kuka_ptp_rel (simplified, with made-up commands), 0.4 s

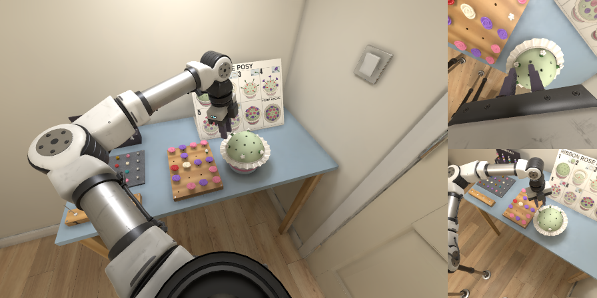R joints -54 99 81 103 75 91 -115, 734 -14 953, 1 -13 -99, 90 -43 6, 26. Torso joints 587. Base. Camera 250 -1 1379, 69 -1 -72, -1 -100 0

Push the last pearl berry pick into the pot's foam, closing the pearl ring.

PTP_REL {A1 -3.66, A2 -9.41, A3 2.44, A4 -10.81, A5 -4.16, A6 -1.66, A7 8.09}
